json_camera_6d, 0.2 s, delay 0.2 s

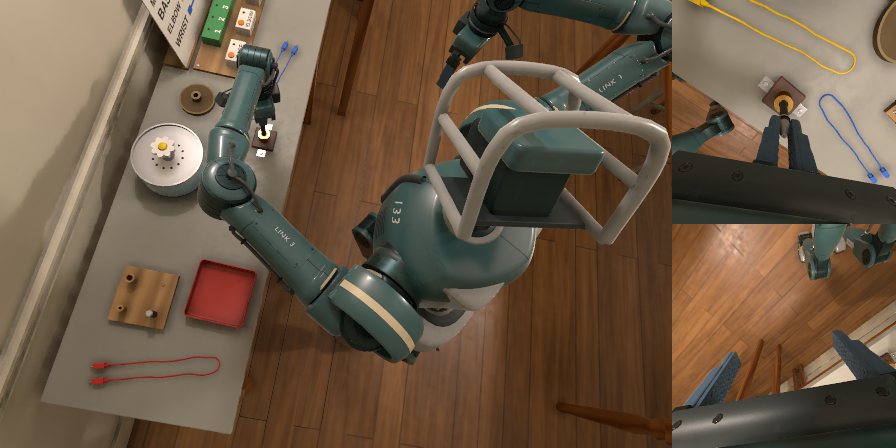R 270 -351 901, -12 28 95, -65 71 -29, 110. L -184 -264 1011, -11 28 95, -28 -93 24, 11. Base. Camera 1026, 12 -28 -95
{"right": {"position": [0.270, -0.351, 0.901], "rotation": [0.754, 0.649, -0.102, -0.647, 0.705, -0.290], "gripper": 0.110}, "left": {"position": [-0.184, -0.264, 1.011], "rotation": [-0.953, 0.239, -0.184, -0.279, -0.930, 0.238], "gripper": 0.011}, "base": [0.000, 0.000, 0.000]}

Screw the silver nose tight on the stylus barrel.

{"right": {"position": [0.270, -0.351, 0.901], "rotation": [0.754, 0.649, -0.102, -0.647, 0.706, -0.289], "gripper": 0.110}, "left": {"position": [-0.184, -0.264, 1.012], "rotation": [-0.802, -0.593, 0.075, 0.586, -0.756, 0.292], "gripper": 0.000}, "base": [0.000, 0.000, 0.000]}
